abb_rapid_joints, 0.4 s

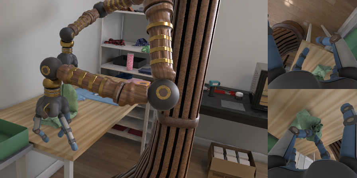R joints 39 74 -117 111 64 -72 -90, 541 -103 984, 0 0 -100, -99 17 0, 1, tips 0 -12 174, 116 0 177, 0 8 172, -116 0 177. L joints -59 -33 59 120 29 -100 -117, 408 402 919, 0 0 -100, 59 81 -1, 40, tips 0 30 179, 145 0 158, 0 -30 179, -146 0 157. Torso joints 577. Base. Camera 54 1207 1427, 6 -95 -32, -99 -9 9
T_ROB_R: MoveAbsJ [38.7,74.4,-117.3,111.0,64.1,-71.6,-89.6], vmax, fine, tool0;
T_ROB_R: g_MoveTo 0.9;
T_ROB_R: Set_thumb [0.0,-12.3,174.1];
T_ROB_R: Set_index [116.0,0.0,177.1];
T_ROB_R: Set_middle [0.2,8.1,172.4];
T_ROB_R: Set_ring [-115.9,0.0,176.6];
T_ROB_L: MoveAbsJ [-59.2,-32.9,59.4,119.6,28.6,-100.0,-116.6], vmax, fine, tool0;
T_ROB_L: g_MoveTo 39.6;
T_ROB_L: Set_thumb [0.0,29.6,178.8];
T_ROB_L: Set_index [145.3,0.0,157.9];
T_ROB_L: Set_middle [0.1,-29.6,178.5];
T_ROB_L: Set_ring [-146.2,0.0,157.5];
Set_torso [576.6];
Set_base [0.0,0.0,0.0];

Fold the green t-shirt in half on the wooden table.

T_ROB_R: MoveAbsJ [37.2,74.3,-117.1,110.2,64.4,-72.7,-89.0], vmax, fine, tool0;
T_ROB_R: g_MoveTo 0.0;
T_ROB_R: Set_thumb [0.0,0.8,165.7];
T_ROB_R: Set_index [115.6,0.0,177.3];
T_ROB_R: Set_middle [0.2,-10.5,159.2];
T_ROB_R: Set_ring [-115.5,0.0,176.8];
T_ROB_L: MoveAbsJ [-59.2,-32.9,59.5,119.5,28.6,-99.9,-116.6], vmax, fine, tool0;
T_ROB_L: g_MoveTo 39.5;
T_ROB_L: Set_thumb [0.0,29.9,178.8];
T_ROB_L: Set_index [145.6,0.0,157.6];
T_ROB_L: Set_ring [-145.8,0.0,158.1];
